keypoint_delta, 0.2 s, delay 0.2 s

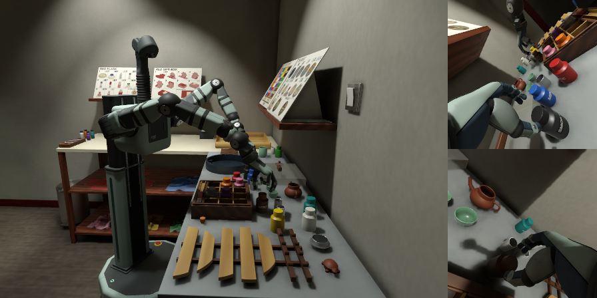R 154 385 929, -1 100 0, 95 1 -30, 47, tips 13 9 105, 20 70 106, 5 69 106, -8 34 55. L 132 383 1286, 12 96 -24, -46 27 85, 48, tips 13 -9 105, 20 -70 105, 6 -69 105, -8 -34 55. Base. Camera 1282, 0 25 97, 100 -1 0

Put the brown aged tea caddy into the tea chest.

R499500498505500500496500502t500500500i500499500m500500500r500500499 L499499497t500500500i500500500m500500500r500500500 B500500500
